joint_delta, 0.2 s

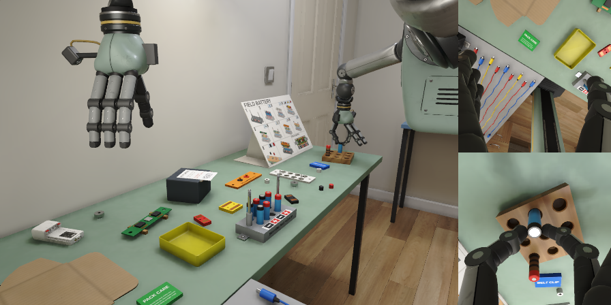R joints 94 88 -115 68 -70 8 -89, 351 -716 74, 0 0 -100, -94 33 0, 16, tips 0 -17 145, 23 103 129, 0 16 147, -23 103 129. L joints 142 48 -142 96 -78 30 -123, 521 398 325, 0 0 -100, 35 -94 0, 126, tips 0 76 145, 23 -74 147, 0 -74 147, -23 -74 147. Torso joints 750. Base. Camera 129 783 428, 46 -85 -27, -88 -47 -1

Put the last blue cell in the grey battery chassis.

R500500500500500500500485t500511495i500495505m500482492r500495505
